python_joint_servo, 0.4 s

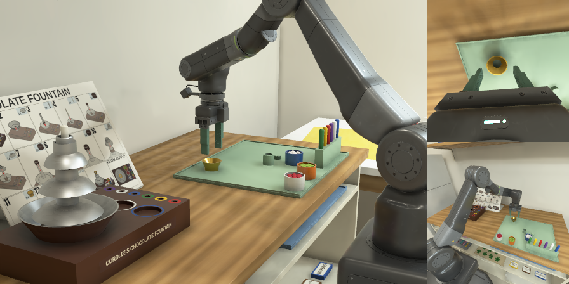R joints 18 53 59 0 68 -18, 638 -254 913, 0 0 -100, 1 -100 0, 69. Torso joints 441. Base. Camera -85 1093 1296, 46 -86 -23, -88 -47 0
arm.servo_j([0.311, 0.922, 1.038, 0.000, 1.180, -0.316])
arm.gripper.move(0.069)
torso.move(0.441)
base.move(0.000, 0.000, 0.000)

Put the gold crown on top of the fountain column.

arm.servo_j([0.308, 0.920, 1.043, 0.000, 1.178, -0.314])
